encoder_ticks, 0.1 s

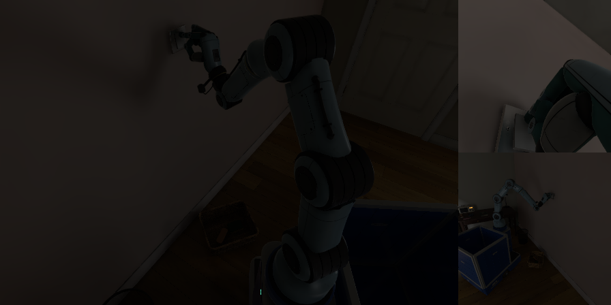R joints 64 9 27 102 -13 -92 33, 656 -610 1116, 83 -55 13, -25 -14 96, 0, tips 25 52 96, 21 56 148, 8 52 88, -12 48 79, -27 46 71. Camera 450 309 1460, 3 -72 -70, -100 -6 1
2773,2149,2352,3208,1899,1000,2418,0,25,52,96,21,56,148,8,52,88,-12,48,79,-27,46,71

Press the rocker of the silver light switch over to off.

2773,2150,2352,3208,1900,1000,2418,0,25,52,95,21,58,149,8,52,89,-12,48,79,-26,45,72
